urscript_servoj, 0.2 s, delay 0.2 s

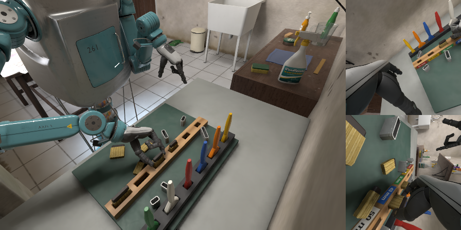R joints 46 61 -73 115 17 -28 -13, 499 -221 71, 71 -18 -68, 21 98 -4, 25, tips 16 19 125, 15 74 125, 6 45 64. L joints 20 -7 -30 134 -19 -115 18, 400 88 172, 0 0 -100, -100 0 0, 72, tips 15 12 123, 16 -106 124, 6 -44 74. Torso joints 327. Base. Camera 714 -502 562, -35 66 -67, 89 45 -3
servoj([0.8098, 1.0732, -1.2659, 2.0157, 0.2951, -0.4929, -0.2331]) # right
rq_move(187) # right
set_thumb([0.016, 0.019, 0.125]) # right
set_index([0.015, 0.074, 0.125]) # right
set_middle([0.006, 0.045, 0.064]) # right
servoj([0.3506, -0.1150, -0.5206, 2.3404, -0.3232, -2.0140, 0.3086]) # left
rq_move(64) # left
set_thumb([0.015, 0.012, 0.123]) # left
set_index([0.016, -0.106, 0.124]) # left
set_middle([0.006, -0.044, 0.074]) # left
set_torso([0.327])
set_base([0.000, 0.000, 0.0000])

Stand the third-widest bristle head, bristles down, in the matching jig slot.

servoj([0.7956, 1.0649, -1.2630, 2.0012, 0.2790, -0.4831, -0.2283]) # right
rq_move(229) # right
set_thumb([0.017, 0.026, 0.124]) # right
set_index([0.016, 0.068, 0.124]) # right
set_middle([0.006, 0.045, 0.063]) # right
set_middle([0.007, -0.043, 0.075]) # left
set_base([0.000, 0.000, 0.0002])
